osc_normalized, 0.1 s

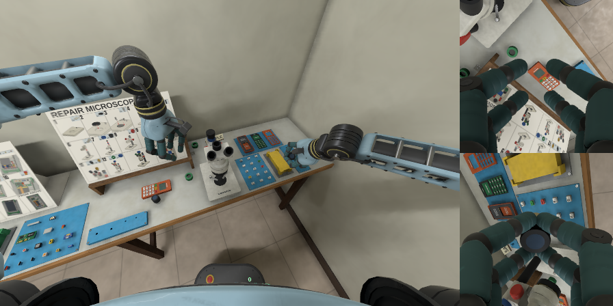R 487 -234 1010, 50 16 -85, -86 -1 -50, 0, tips 20 -7 129, 19 8 130, -19 8 130, -19 -9 130. L 416 168 1125, 0 0 -100, -92 40 -1, 17, tips 19 17 131, 19 -16 131, -19 -16 131, -19 16 131. Base. Head 0 50. Camera 123 -1 1461, 65 0 -76, 0 -100 0

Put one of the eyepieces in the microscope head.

[-0.003, 0.000, 0.001, 0.000, 0.000, 0.000, 1.00, 0.000, 0.000, 0.000, 0.000, 0.000, 0.000, 0.000, 0.000, 0.000, 0.000, 0.000, 0.000, -0.003, 0.000, 0.001, 0.000, 0.000, 0.000, 0.70, 0.000, 0.000, 0.000, 0.000, 0.000, 0.000, 0.000, 0.000, 0.000, 0.000, 0.000, 0.000, -0.061, -0.006, 0.000, 0.000, 0.000]
